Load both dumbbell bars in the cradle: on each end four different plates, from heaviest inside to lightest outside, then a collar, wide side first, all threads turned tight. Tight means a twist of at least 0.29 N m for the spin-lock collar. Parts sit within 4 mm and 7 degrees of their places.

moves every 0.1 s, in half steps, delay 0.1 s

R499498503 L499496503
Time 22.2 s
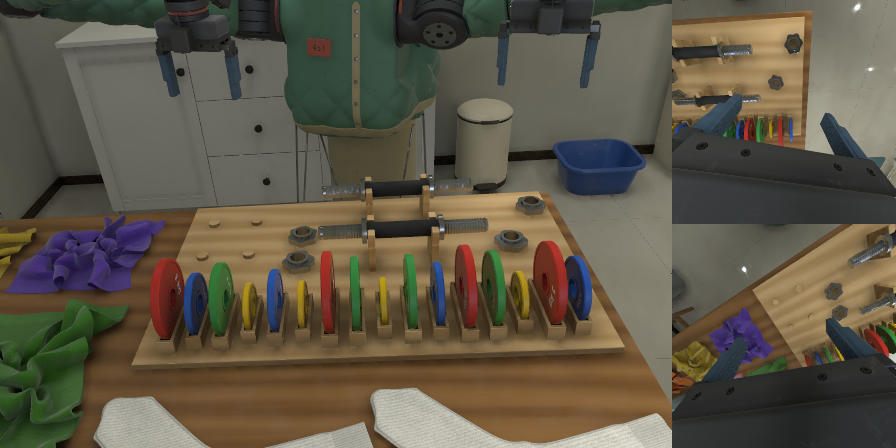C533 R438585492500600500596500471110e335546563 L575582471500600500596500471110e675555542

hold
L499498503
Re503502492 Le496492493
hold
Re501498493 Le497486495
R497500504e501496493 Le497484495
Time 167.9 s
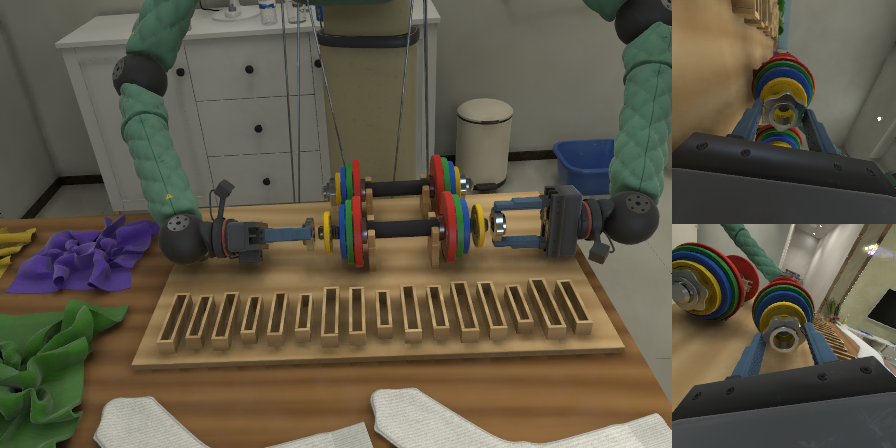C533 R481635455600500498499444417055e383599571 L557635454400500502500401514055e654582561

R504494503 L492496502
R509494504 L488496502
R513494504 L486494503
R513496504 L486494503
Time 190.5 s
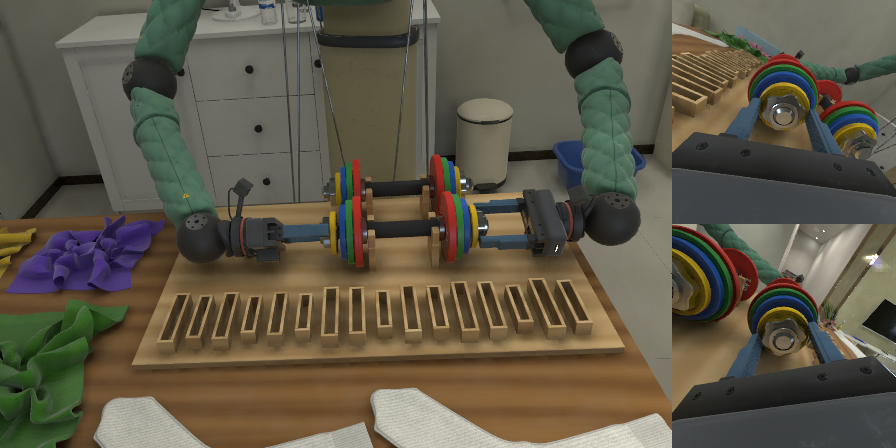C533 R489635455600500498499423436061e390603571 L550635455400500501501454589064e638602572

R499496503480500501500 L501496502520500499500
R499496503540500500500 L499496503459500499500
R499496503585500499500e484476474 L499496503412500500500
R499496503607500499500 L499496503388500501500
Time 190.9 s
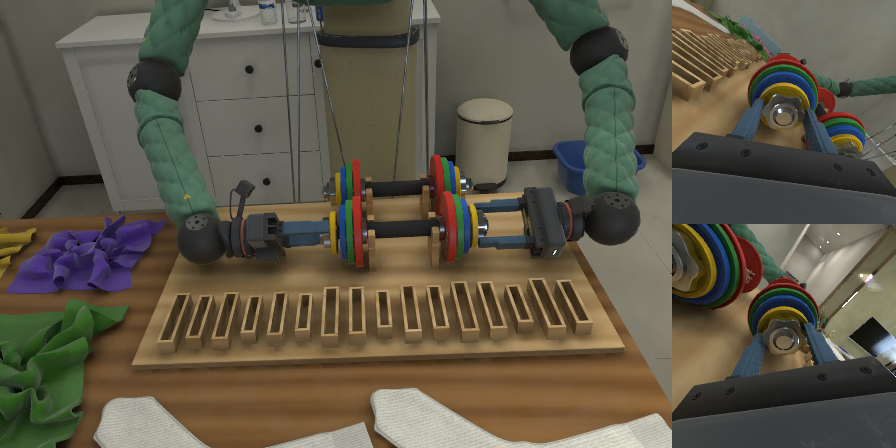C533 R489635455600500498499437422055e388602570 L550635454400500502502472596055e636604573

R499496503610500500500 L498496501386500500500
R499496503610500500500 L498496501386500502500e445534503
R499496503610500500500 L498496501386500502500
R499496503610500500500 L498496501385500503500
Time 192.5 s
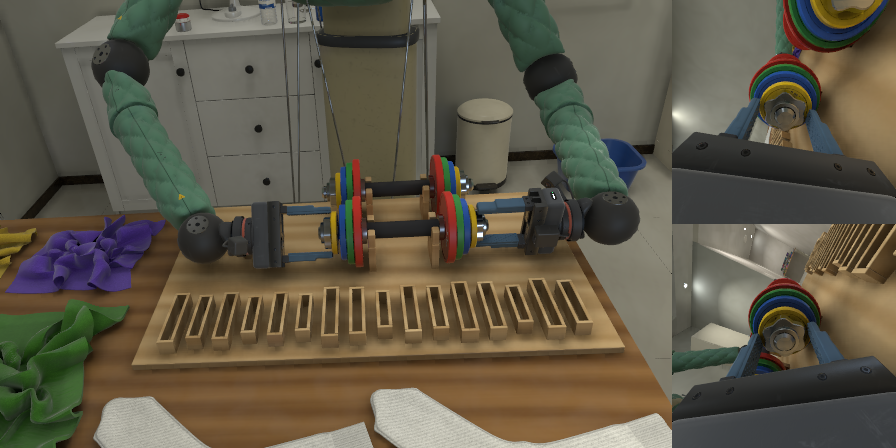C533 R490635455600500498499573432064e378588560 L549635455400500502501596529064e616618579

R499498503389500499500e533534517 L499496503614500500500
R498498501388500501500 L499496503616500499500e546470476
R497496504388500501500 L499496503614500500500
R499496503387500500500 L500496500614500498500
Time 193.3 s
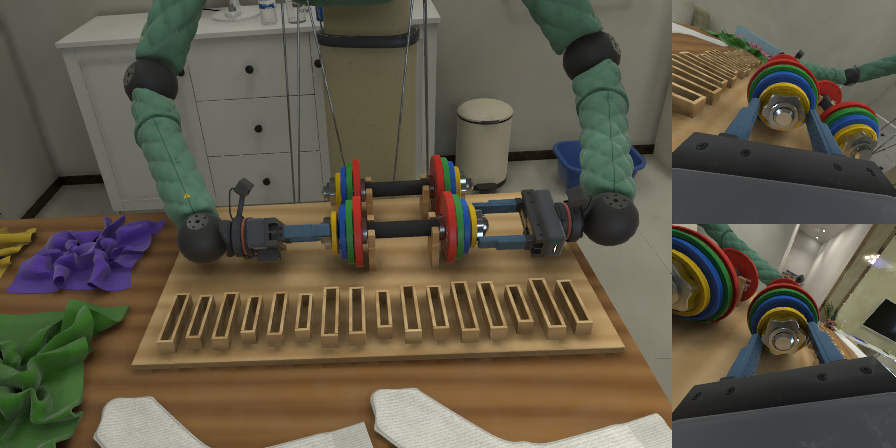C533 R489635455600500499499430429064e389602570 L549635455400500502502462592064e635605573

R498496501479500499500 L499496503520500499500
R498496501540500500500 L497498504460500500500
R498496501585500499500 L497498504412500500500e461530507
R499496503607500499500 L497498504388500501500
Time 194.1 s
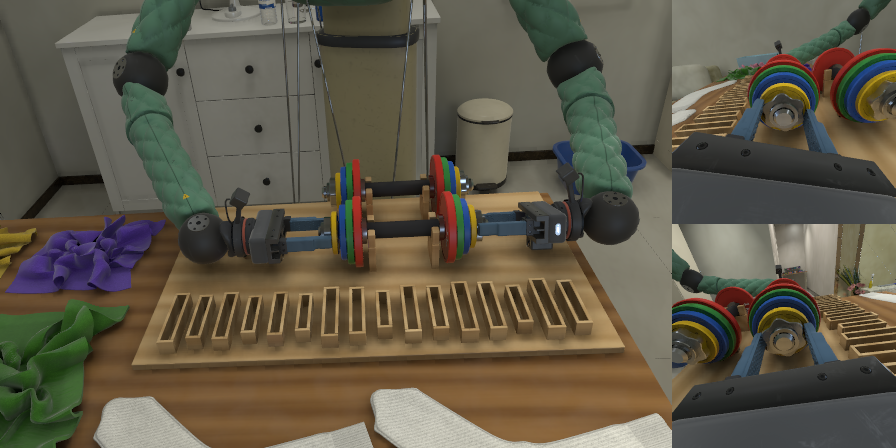C533 R490635455600500498498512401055e384596565 L549635455400500502502551586055e625612577

R499496503612500499500 L498498501384500501500
R499496503610500500500e487464466 L497496499386500502500
R499496503612500499500 L497496499382500502500
R499496503614500498500 L497496499382500502500e453522493
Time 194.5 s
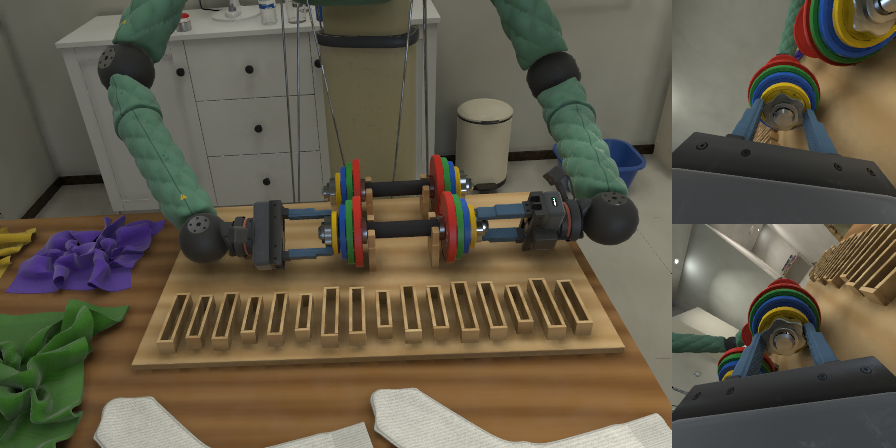C533 R490635455600500498499573432055e380591562 L549635455400500502501595531055e617617579

R499496503606498500500 L497496499391498502500
R499496503565498500500 L498496501431498502500
R499496503524498499500 L498494501471500501500
hold
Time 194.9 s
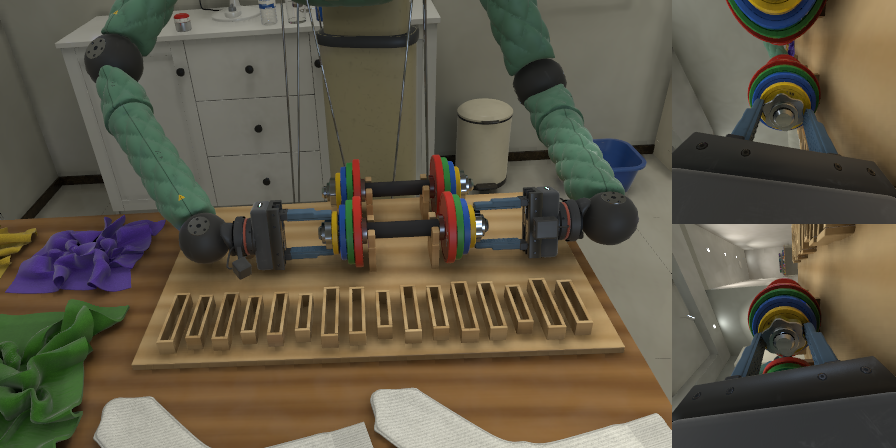C533 R490635455600500498500599486055e377584557 L549635455400501502500595469055e610620580

R499496503500500500500
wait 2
R499496503500500500510 L498494501498500501510
R499496503493500499509 L498494501505500502509
R499496503457500500500e518512500 L498494501544498502500
R499496503415500501500 L498494501588498500500
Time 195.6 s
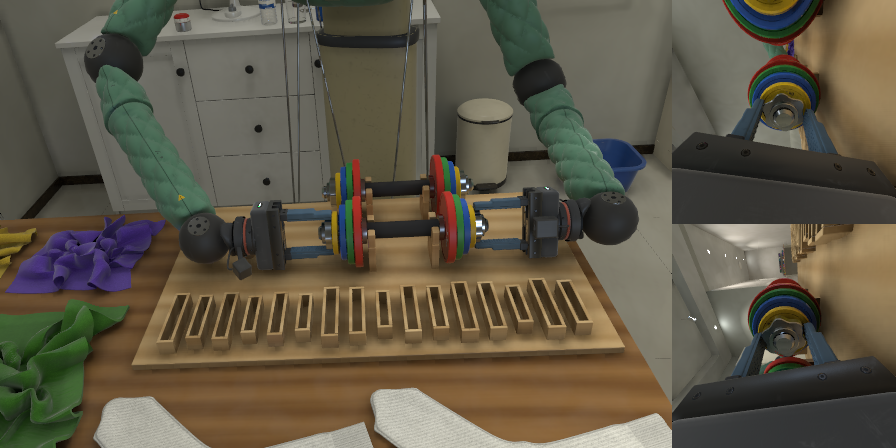C533 R490635455600500498500599485056e377585557 L549635455400501502500595470055e610620580

R499498503393500501500 L499498503610500500500
R499498503388500501500 L501498502614500500500
R499498503388500501500e531534516 L501498502616500499500
R499498503388500501500 L499496503614500500500
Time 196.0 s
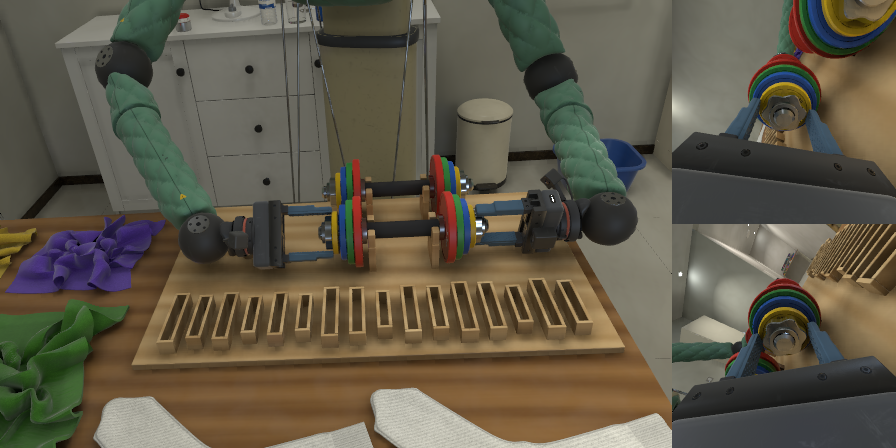C533 R490635455600500498498559419064e381592563 L549635455400500502501588548064e619616578

R497496504387500500500 L499496503614500500500e544470475
R497496504390500500500 L498496501612500499500
R499496503387500500500 L498496501616500499500
R501498502390500500500e536526509 L499496503614500500500
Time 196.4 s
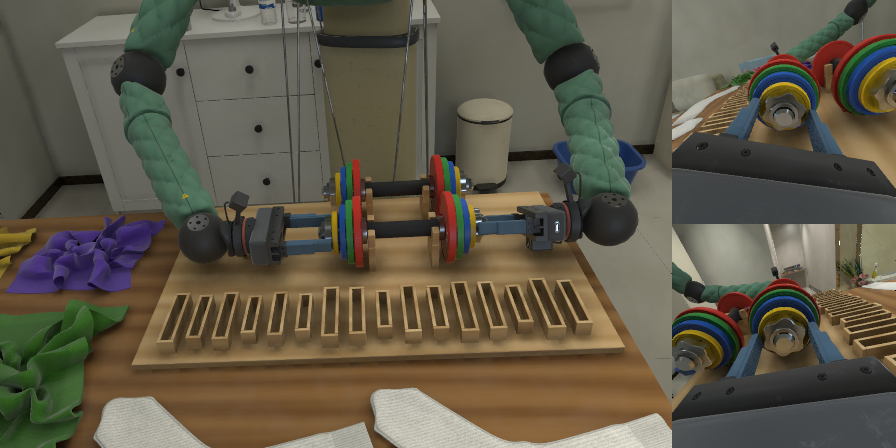C533 R490635455600500498498481402064e386599568 L549635454400500502502523597064e629609575

R499498503390500500500 L499496503612500499500
R498496501394500500479 L501496502607500499479
R500496504433500501500 L499496503569500498500
R499496503480500501500 L499496503520500499500
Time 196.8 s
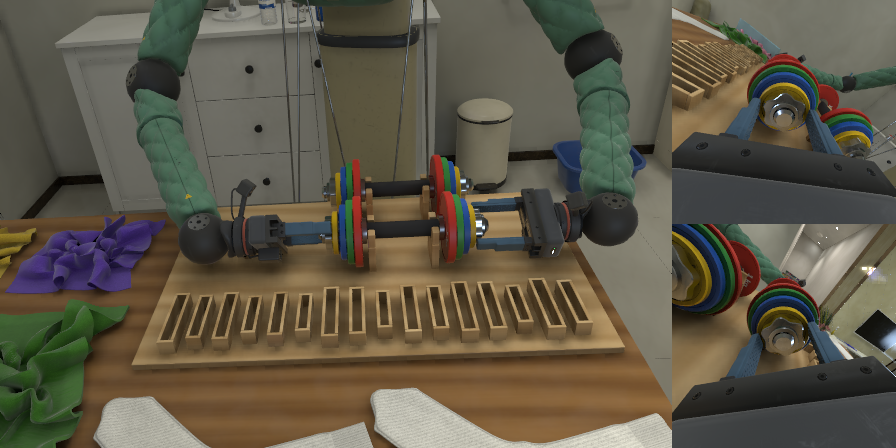C533 R490635455600500499499419441058e391604571 L549635454400500502502448585060e637602572

R499496503538500500500 L497496504460500500500
R499496503585500499500 L497496504412500500500e460530505
R499496503607500499500 L496496502388500501500
R499496503612500499500e481466467 L496496502384500501500
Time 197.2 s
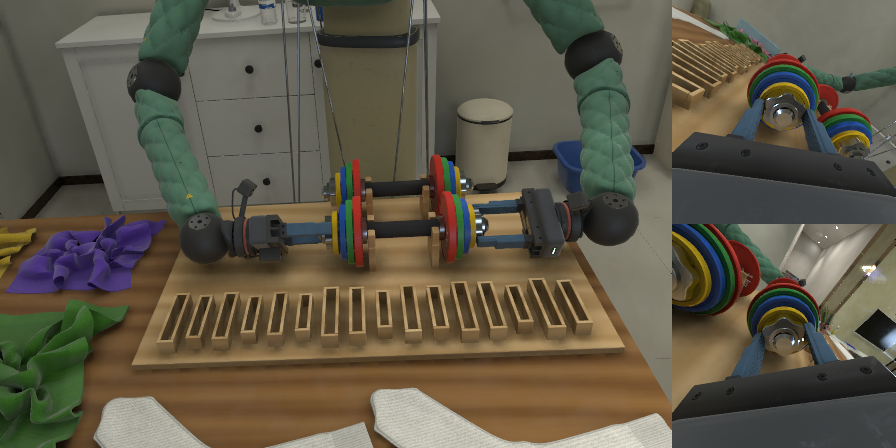C533 R490635455600500498498445417055e388601569 L549635454400500502502481598055e632607574

R499496503612500499500 L496496502384500501500
R499496503612500499500 L496496502382500502500
R499496503612500499500 L496496502385500503500
R499496503612500499500 L496496502385500503500
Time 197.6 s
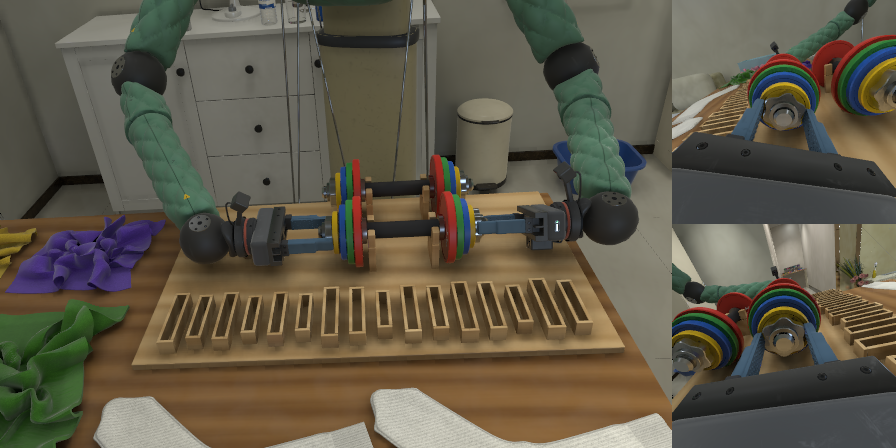C533 R490635455600500498498522403055e383595565 L549635455400501502502560580055e622614577

R499496503610500500500e488464463 L496496502385500503500e449526497
R499496503610500500500 L496496502382500502500
R498496501612498499500 L496496502382500502500
R498496501603498499510 L496496502392500504510
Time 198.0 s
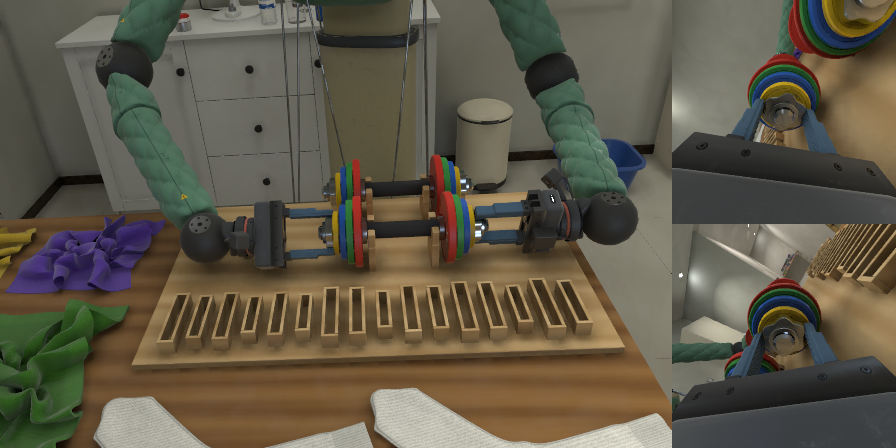C533 R491635455600500498499586449055e378588559 L549635455400501502501600509055e613619579

R498496501567500499509 L496496502428500504509
R498496501520500499500 L496496502477500503500
R500498504462498500500e516508496 L498494501538500500500
R500496504415498501500 L499496503588500500500
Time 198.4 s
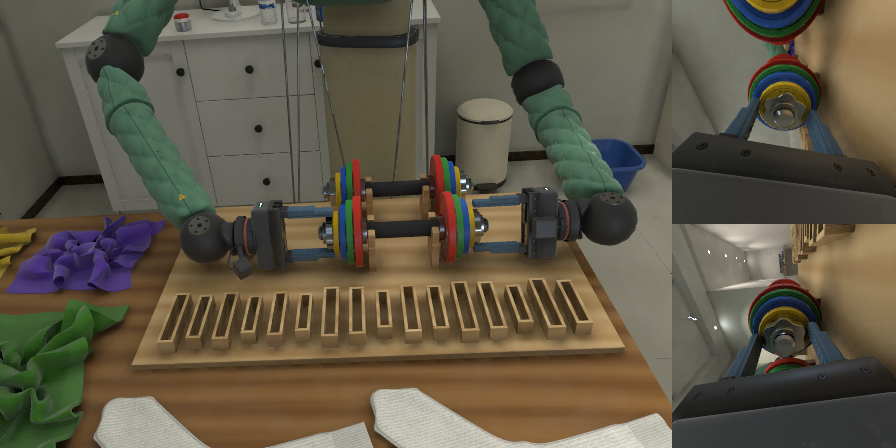C533 R490635455600500498500599485064e377585558 L549635455400500502500595470065e609621579

R499496503393500501500 L499496503610500500500
R499496503388500501500 L500496504614500500500
R499498503387500500500 L499496503615500497500e546474481
R499496503390500500500 L499498503614500498500
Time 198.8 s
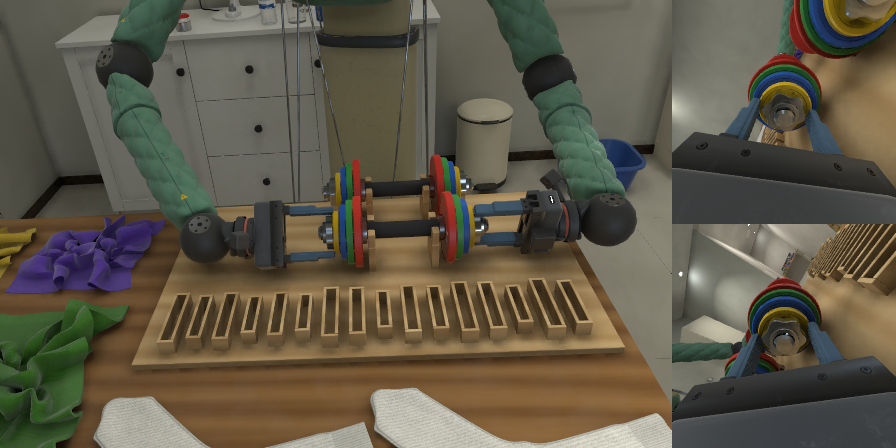C533 R491635455600500499499566425064e380591562 L548635454400500502500592540064e616617578

R499498503388502501500e531530516 L501496502614500500500
R499496503388500501500 L501496502612498499500
R497498504390500500500 L499496503614500498500
R499498503387500500500 L497496504616500499500
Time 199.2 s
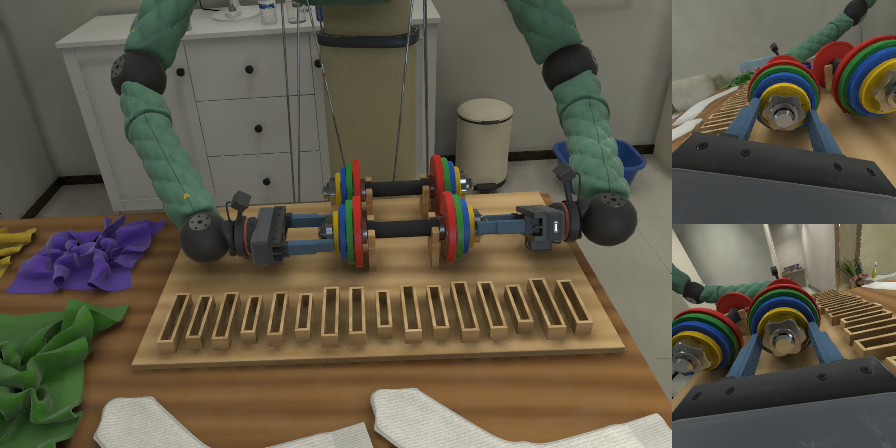C533 R490635455600500498498492400064e385598567 L549635454400500502502534594064e626611576

R499496503388500501500 L498496501614500500500e543462469
R498494501397500501479 L501496502606500500479
R499496503430500500500 L501496502571500497500
R499498503479500499500 L499498503524500499500
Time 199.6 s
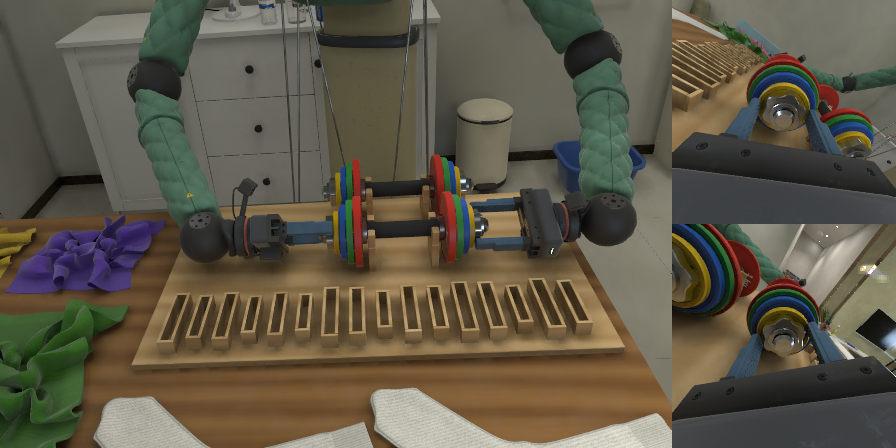C533 R490635455600500498499420441057e392604572 L549635454400499502502448586064e637602571

R499496503538500499500e496486479 L497496504482500500500
R499496503585500499500 L497496504454500501500
R499496503605500498500 L496496502442500501500
R499496503609500498500 L496496502439500500500
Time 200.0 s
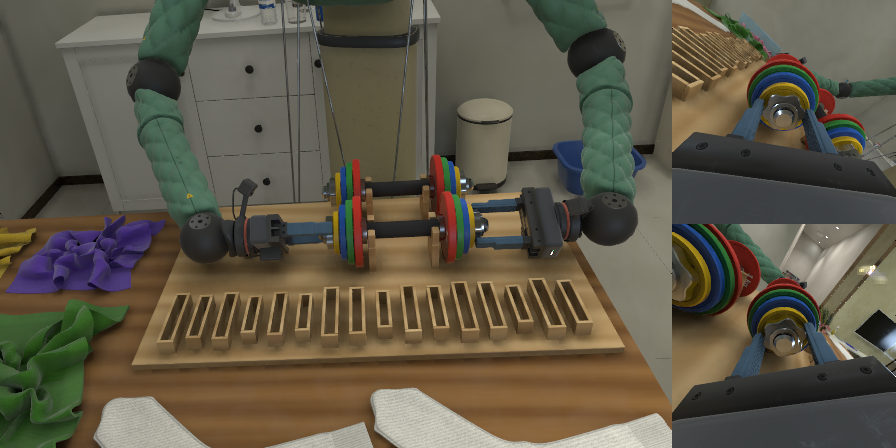C533 R491635455600500498499444417055e388601569 L549635454400500502502462592055e635605573

R499496503612500499500 L496496502437500501500
R499496503612500499500e483466466 L496496502437500501500
R499496503609500498500 L496496502440500502500
R499496503612500499500 L498496501438500503500
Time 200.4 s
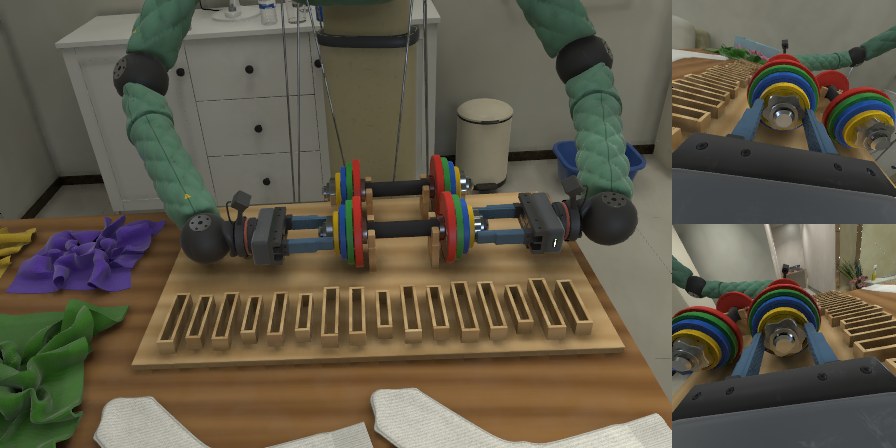C533 R491635455600500498498510401055e384597566 L549635455400500502502498600055e631608575

R499496503608498500500 L498496501440500502500
R497496504608498500500 L498496501437500501500
R497496504607498499500e490462463 L498496501437500501500
R497496504605500498510 L498496501442500501500
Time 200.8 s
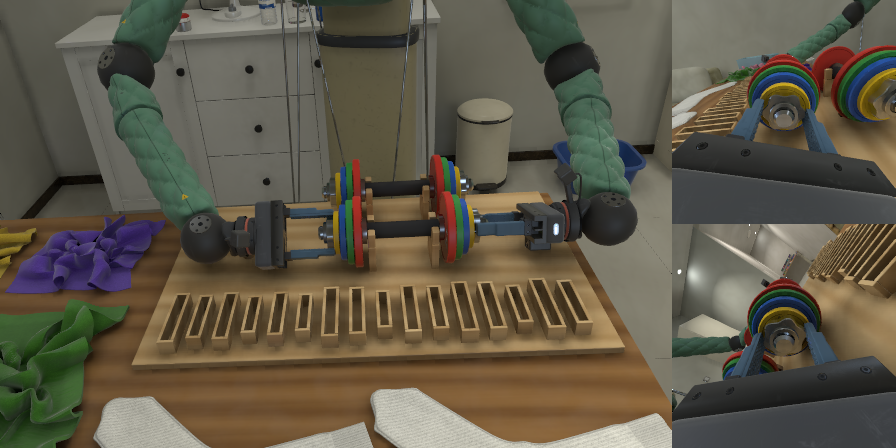C533 R491635455600500498499578438055e380590561 L549635455400500502502540592055e625612576

R496496502567498499509 L498496501462500501500
R496496502520498499500 L498496501
R499498503466498500500
R500498504428500501500 L498496501496498500500
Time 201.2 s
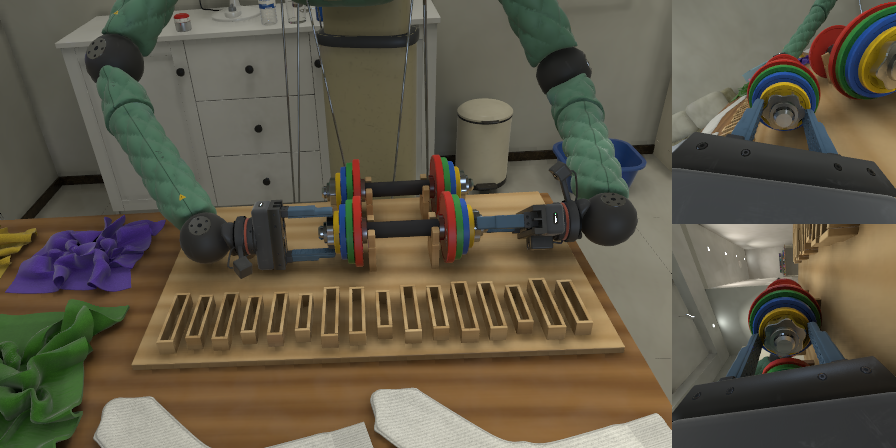C533 R490635455600500498500598482064e377585557 L549635455400500502502562578055e622614577

R500496504411500501500
R499496503406500501500e527528513
R499496503403500500500
R498496501403500500500
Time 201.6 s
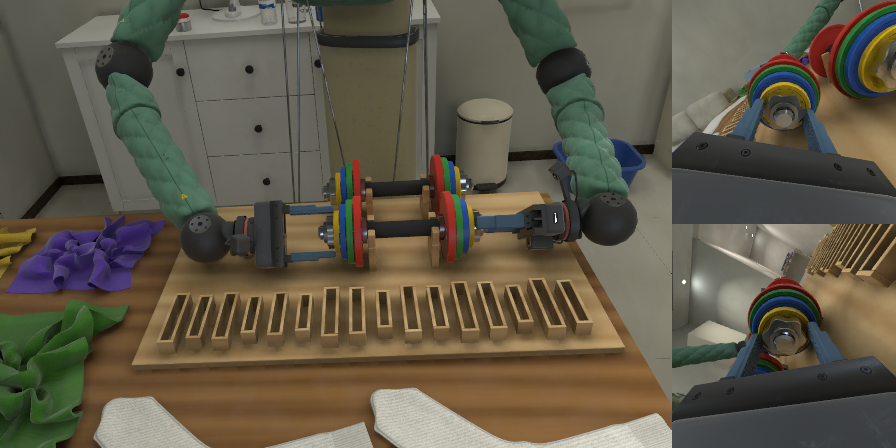C533 R491635456600500498499573431064e380591561 L549635455400500502502563578055e622614577

R499498503408500500500
R498498501412500500479e529522508
R499498503442500501500
R499496503482500500500 L498496501494498501500
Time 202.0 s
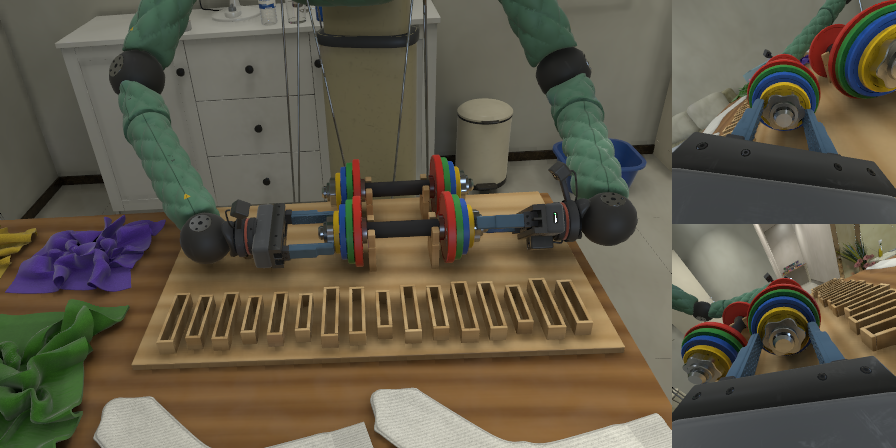C533 R490635455600500499499508400064e384597566 L549635455400500502502563577055e622614577

R499496503524500499500 L498496501469500500500
R498496501555500498500 L498496501442500501500
R498496501569500498500 L498496501428500501500
R498496501567500499500 L498496501433498501500
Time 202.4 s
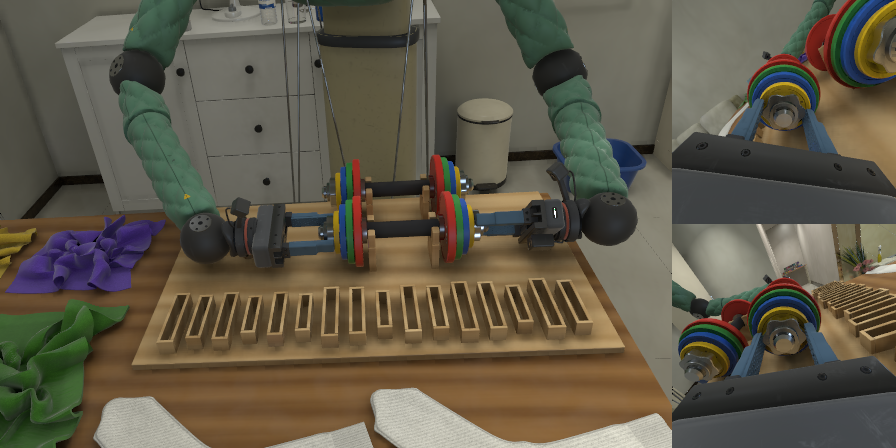C533 R491635456600500499499529404055e383595564 L549635455400500502502581558055e618616578

R498496501545500499500 L498496501454498501500
R498496501522500500500
hold
R498498501507500501500
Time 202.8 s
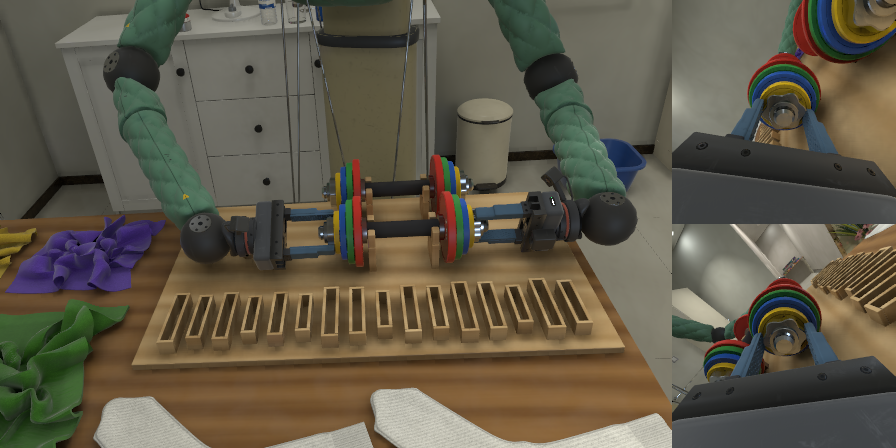C533 R491635455600500498499550413056e382593563 L549635454400500501501593538055e616618579

hold
hold
R498498501506500499524 L499496503494500501525
hold
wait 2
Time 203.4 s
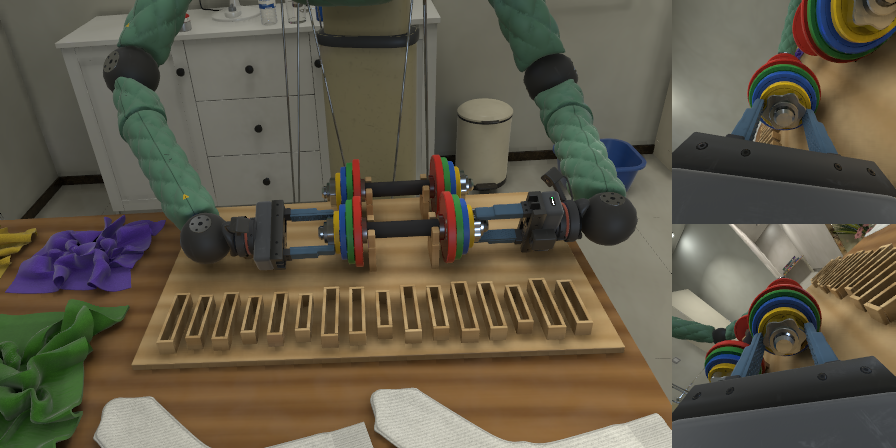C533 R491635455600500499499551414057e382593563 L549635454400500502501593537056e616618579

hold
hold
R497494504 L499494503
R490488503 L506488504
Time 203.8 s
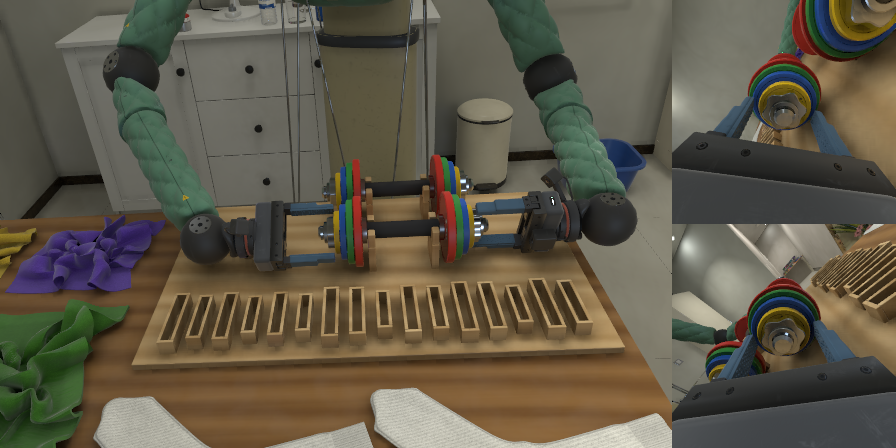C533 R491635455600500499499553415079e382593563 L549635454400500501500594535080e615618579

R479482502 L519482502
R461480502 L537480501
R450478503e473482500 L548478502
R457458504 L542460503
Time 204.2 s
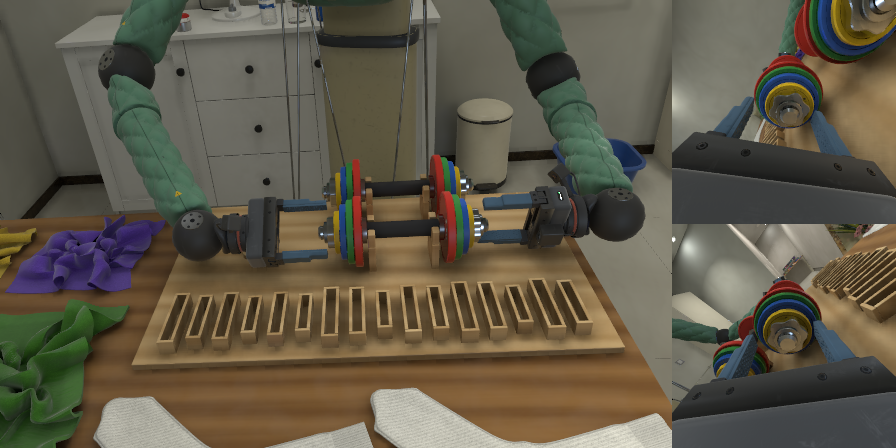C533 R485633455600500498499553415079e376591565 L554632454400500501500594535080e619616579

R468436503 L530436501e531480491
R475416504 L521414502e533478490
R477410503 L520410503
R483422502 L515422503
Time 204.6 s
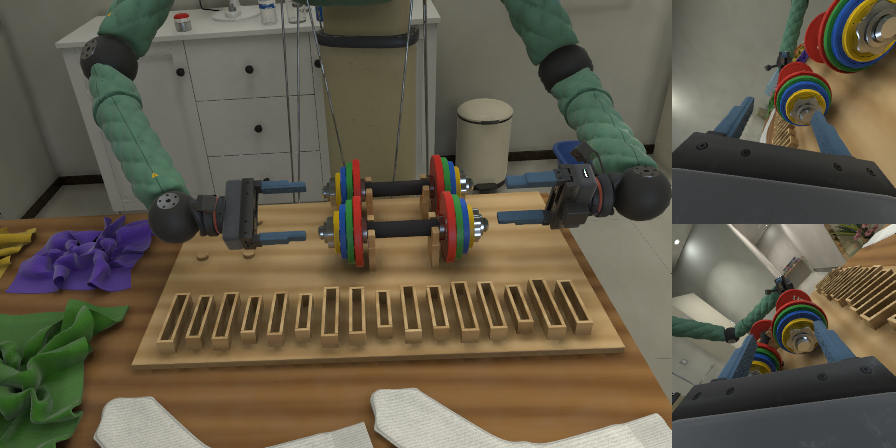C533 R479622456600500499499553415079e369586566 L560621454400500501501594535080e625613580

R488448504 L510446502
R495474503500500500500 L504472503
hold
R499496503 L499496503
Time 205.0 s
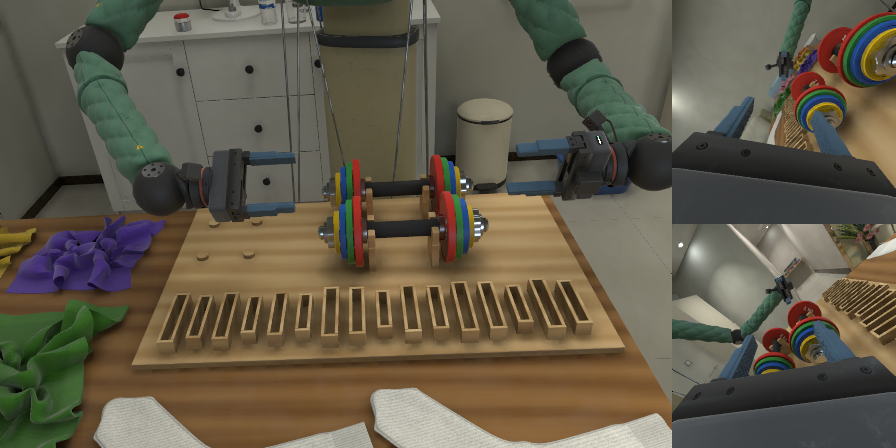C533 R477610456600500498499553415079e364582566 L563610454400500501501594535080e629611580

hold
hold
hold
hold
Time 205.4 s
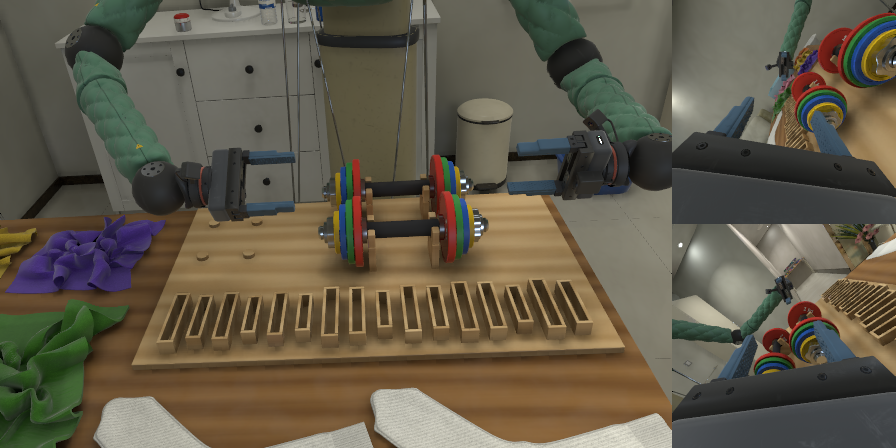C533 R477610456600500498499553415079e364582566 L563610454400500501500594535080e629611580

hold
hold
hold
hold
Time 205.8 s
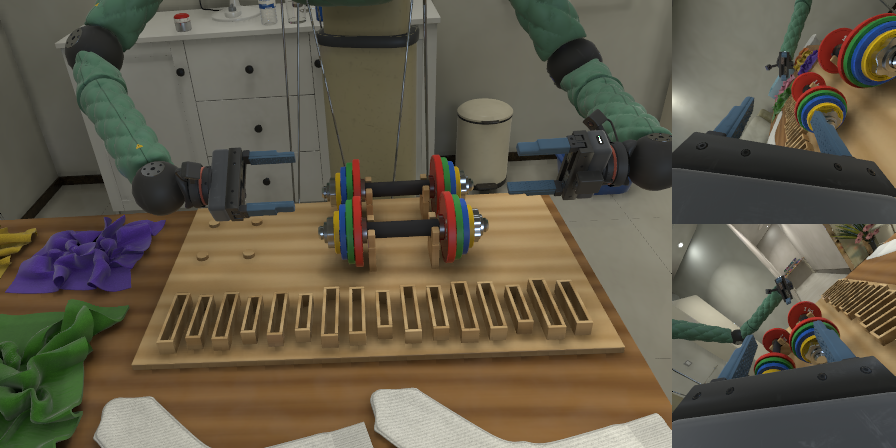C533 R477610456600500498499553415079e364582566 L563610454400500501500594535080e629611580

hold
hold
hold
hold
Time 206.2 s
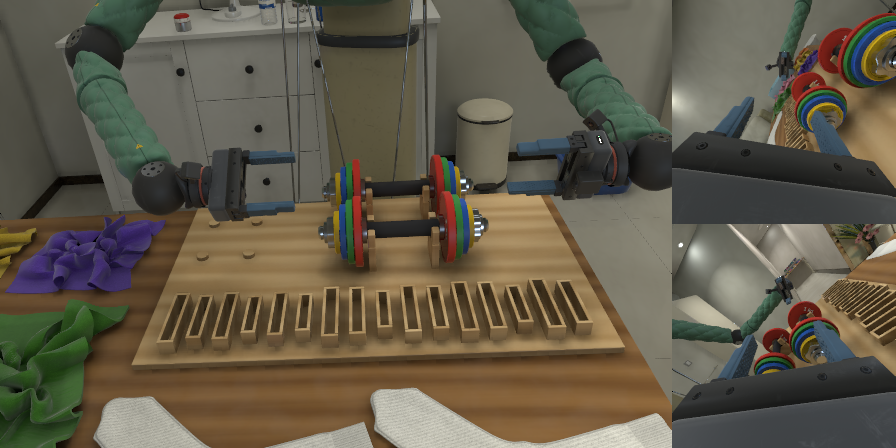C533 R477610456600500498499553415079e364582566 L563610454400500501500594535080e629611580

done
